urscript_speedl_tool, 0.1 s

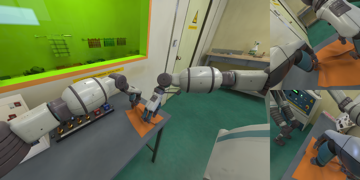R 106 462 401, -1 100 0, -75 0 -67, 41, tips 21 28 153, 30 88 155, 6 89 154. L -1 446 523, 0 100 0, -74 0 -67, 0, tips 21 -49 152, 30 -67 154, 6 -66 153. Base. Head -42 32. Camera 507, 0 53 85, 100 0 0

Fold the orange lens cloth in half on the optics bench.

speedl(in_tool([0.000, 0.001, 0.029, 0.00, 0.00, 0.00]), a=5) # right
rq_move(168) # right
set_thumb([0.000, 0.000, 0.000]) # right
set_index([0.000, 0.000, 0.000]) # right
set_middle([0.000, 0.000, 0.000]) # right
speedl(in_tool([0.000, 0.000, 0.000, 0.00, 0.00, 0.00]), a=5) # left
rq_move(255) # left
set_thumb([0.000, 0.000, 0.000]) # left
set_index([0.000, 0.000, 0.000]) # left
set_middle([0.000, 0.000, 0.000]) # left
set_base([0.000, 0.000, 0.00])
set_head([0.00, 0.00])
